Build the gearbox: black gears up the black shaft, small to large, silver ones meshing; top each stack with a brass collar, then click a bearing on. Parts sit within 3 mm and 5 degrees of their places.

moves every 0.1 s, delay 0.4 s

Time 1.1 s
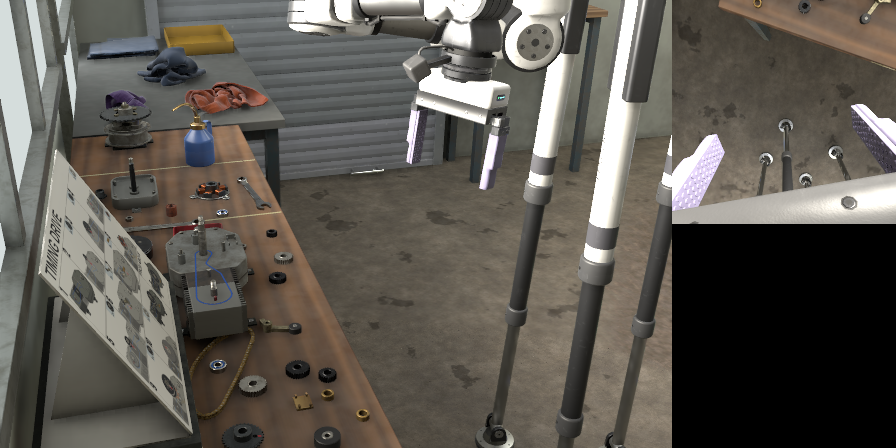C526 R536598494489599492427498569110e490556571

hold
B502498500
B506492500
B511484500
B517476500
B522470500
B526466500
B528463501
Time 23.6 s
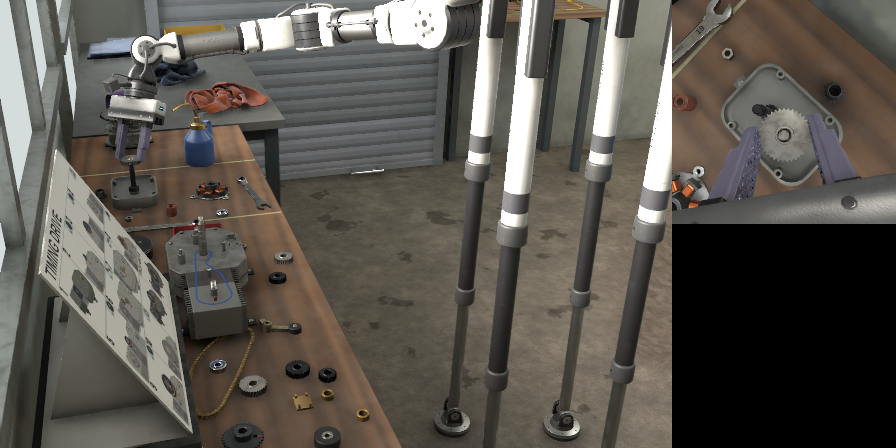C526 R387651643485588455405500532041e484589685

R500502500
R500500500
hold
R500500501
R500502501
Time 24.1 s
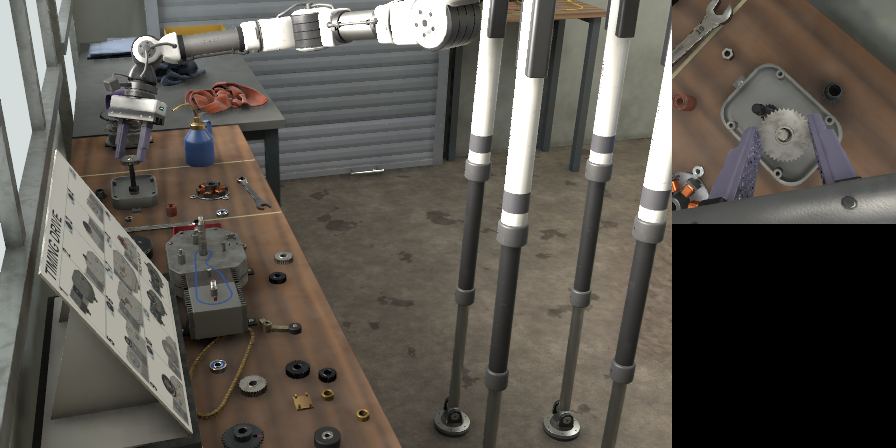C526 R387651643485588455405500532041e484589685

R500504501
hold
hold
R500502500
R500499499
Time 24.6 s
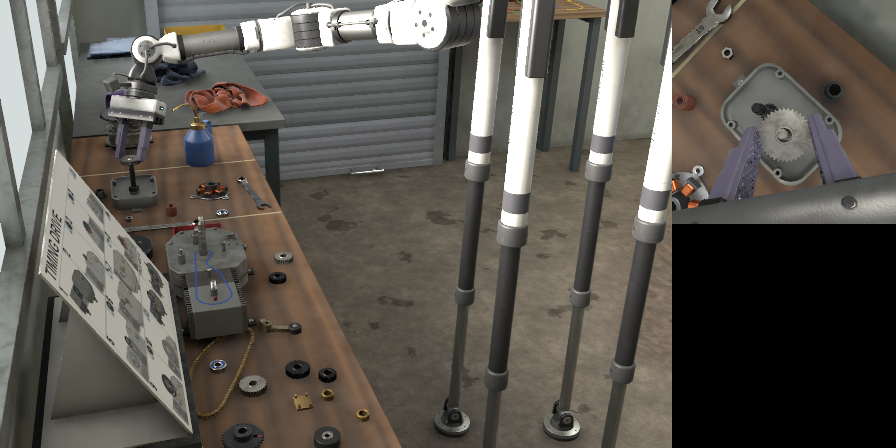C526 R387651643485588455405500532041e484589685

hold
R500498499
hold
R500498500
hold
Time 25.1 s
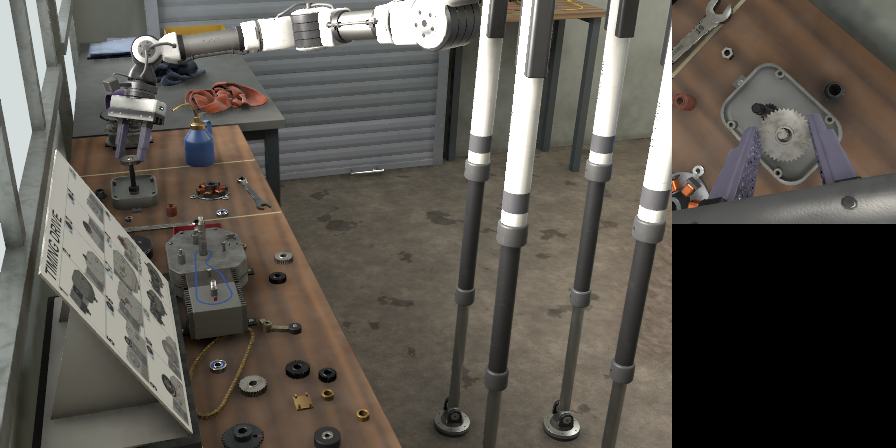C526 R387651643485588455405500532041e484589685

hold
R501500500
hold
R501502500
R500503500
R500504500
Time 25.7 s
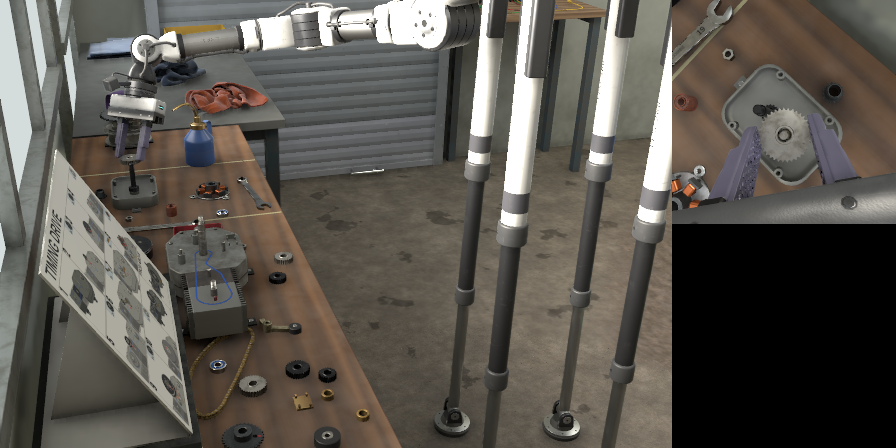C526 R387651642485588455405500532041e484589685

R500504500
hold
hold
hold
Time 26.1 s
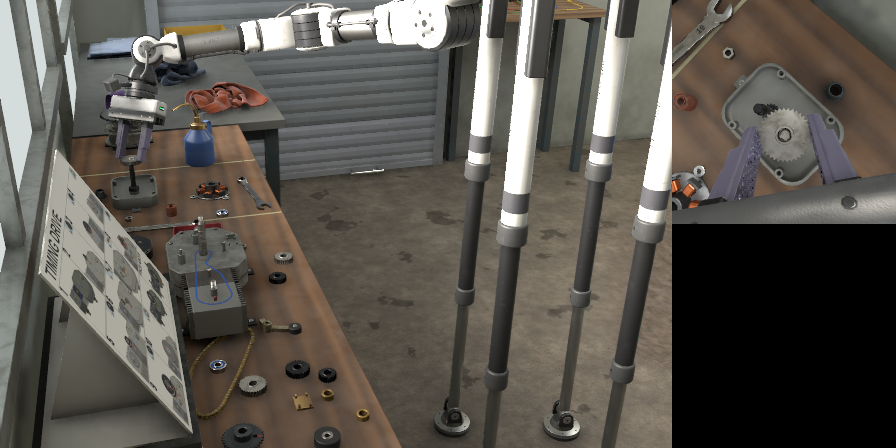C526 R387652642485588455405500532041e484589685

R500516501
R500531500
R500531500
R500520500
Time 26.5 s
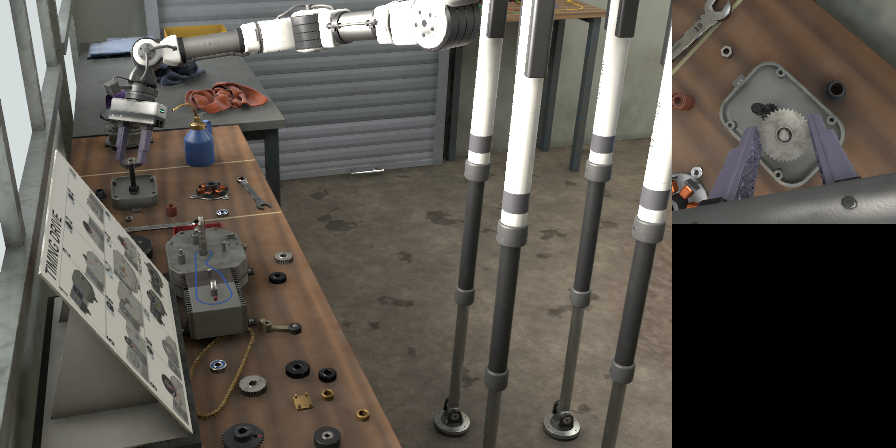C526 R387653642485588455405500532041e484590685

R500509500
hold
hold
R500501500500500500513
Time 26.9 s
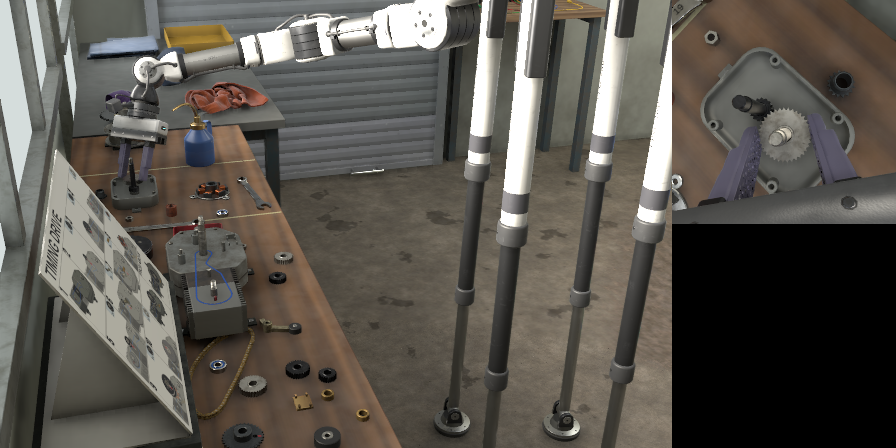C526 R387664642485588455405500532041e484595683

hold
hold
hold
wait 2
R501492502
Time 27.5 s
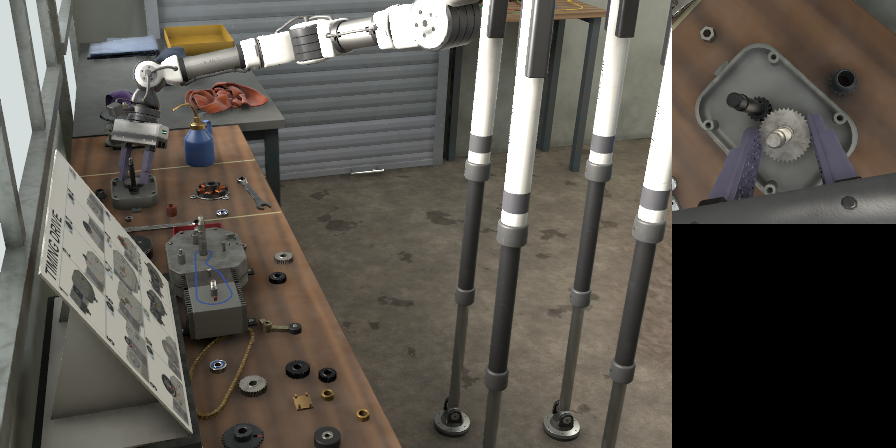C526 R387664642485588455405500532048e484596682

R502479506
R504465510
R507455511
R515456502500500500488
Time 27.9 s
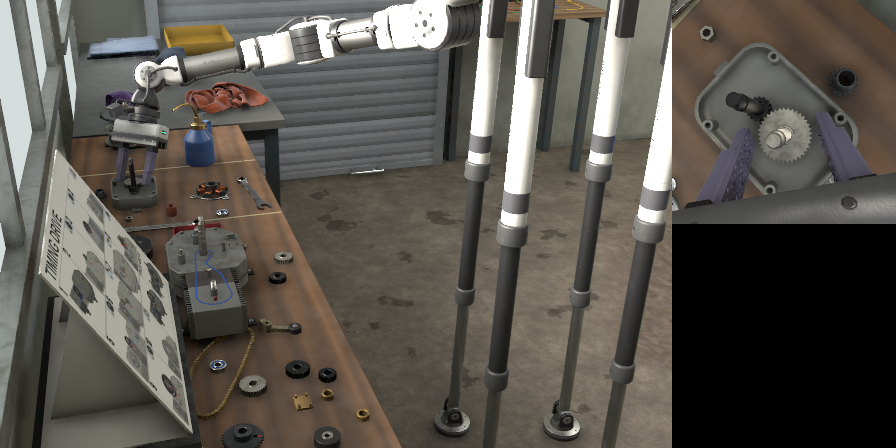C526 R387664643485588455405500532054e484595683

R528469484
R536483469500501500500
R539492463500503500500
R539496461500504499500
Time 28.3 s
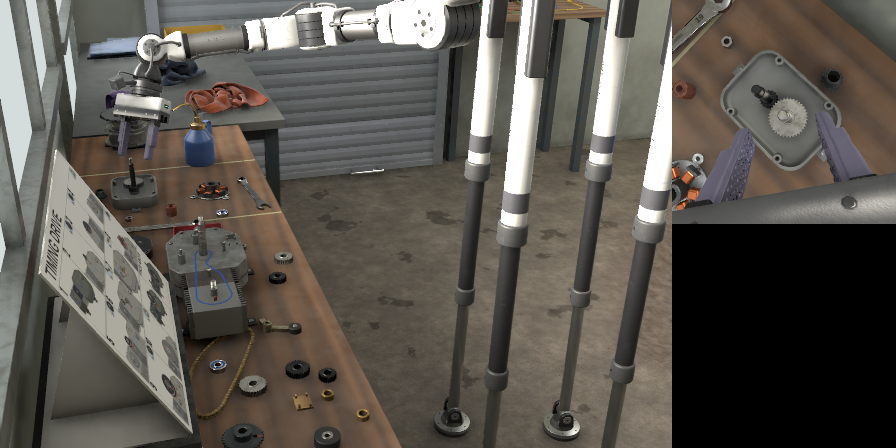C526 R390646646485588456405500532054e488587690

R538498460500505499500
R537499459500506500500
R537499459500507500500
R536499458500507499500
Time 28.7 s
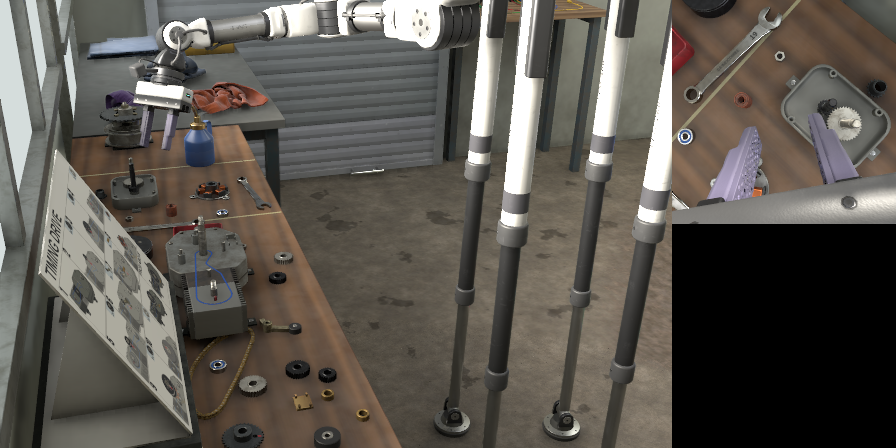C526 R407641631483589457407500536042e498583698

R536500458500507499500
R535500458500507500500
R534500457500508500500
R533500456500508499500
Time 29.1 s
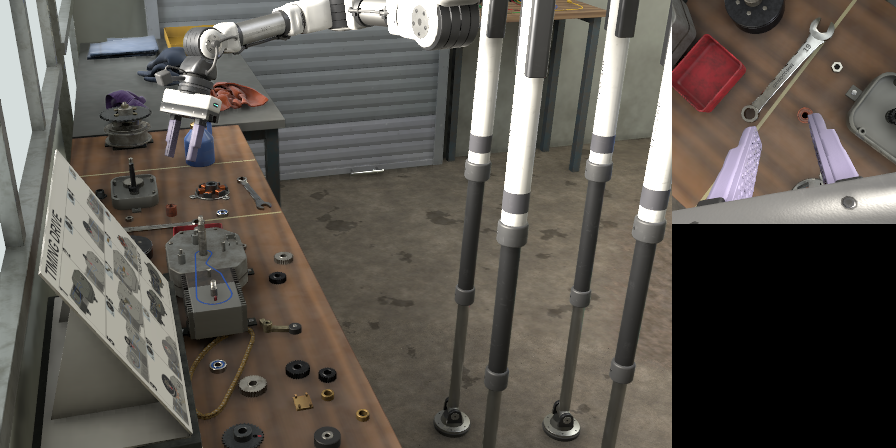C526 R423641614479589459411500545042e501580700

R532501456500508499500e478506483
R532502456500507499500
R531503455500507500500
R530503455500508500500
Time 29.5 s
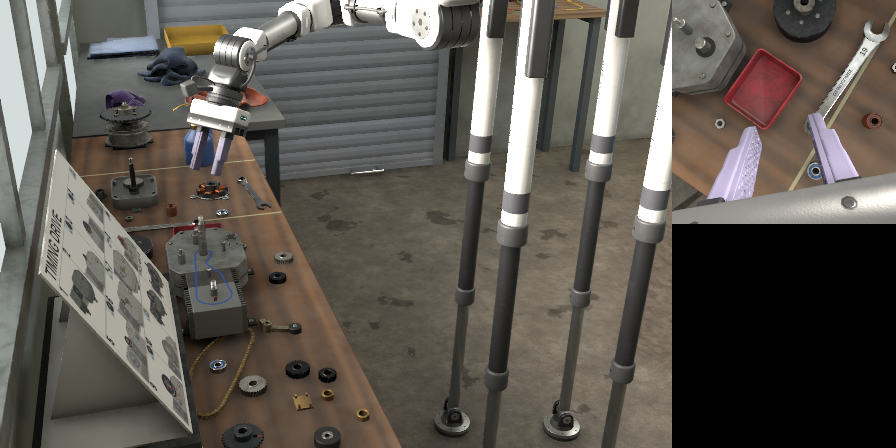C526 R438640595475589462416499555042e496578697

R530503454500508499500
R529503453500508499500
R528503452500508500500
R527504453500508500500
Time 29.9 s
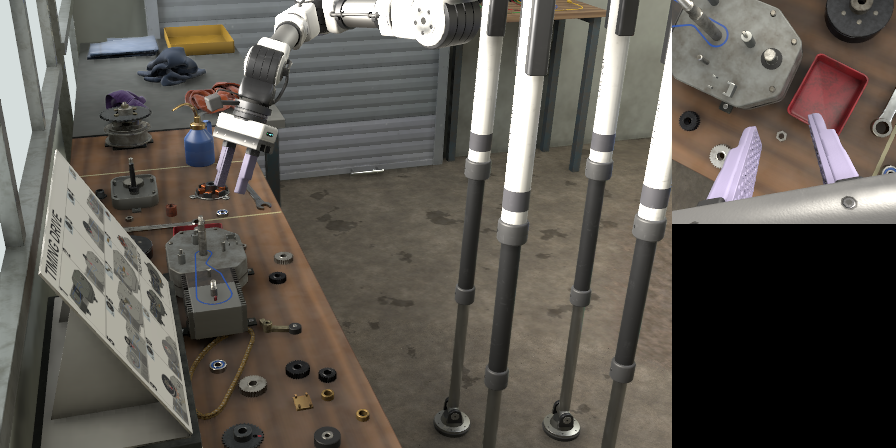C526 R452641576471589465423499563042e483582686

R527505452500507499500
R526505452500507499500
R525506452500508500500
R524506451500508500500
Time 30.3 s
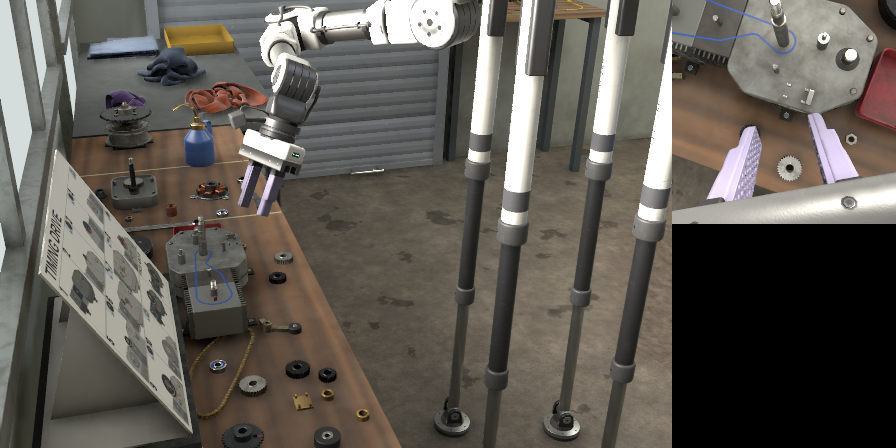C526 R465643556468590470431500572042e469589663

R524506451500507500500
R524507450500507500500
R523508450500507499500
R522508450500507499500
